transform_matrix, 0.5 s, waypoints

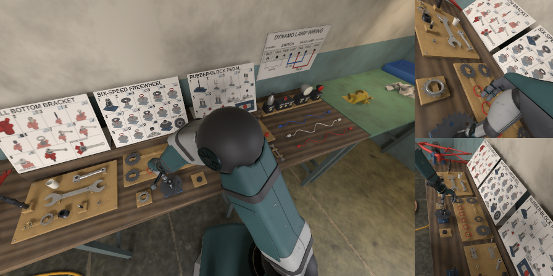R 347 436 111, -1 -1 -100, 57 82 -1, 62, tips 15 8 125, 21 84 126, 4 86 125. Base. Camera 16 181 796, 64 7 -77, 10 -99 0
matrix: -0.819 0.574 -0.007 0.347 0.574 0.819 -0.009 0.436 0.001 -0.011 -1.000 0.111; gripper: 0.062; thumb: 0.015 0.008 0.125; index: 0.021 0.084 0.126; middle: 0.004 0.086 0.125
base: 0.000 0.000 0.000

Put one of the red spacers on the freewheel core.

matrix: -0.814 0.581 0.007 0.403 0.581 0.814 0.010 0.510 0.001 0.012 -1.000 0.071; gripper: 0.056; thumb: 0.015 0.009 0.124; index: 0.021 0.082 0.125; middle: 0.004 0.083 0.125
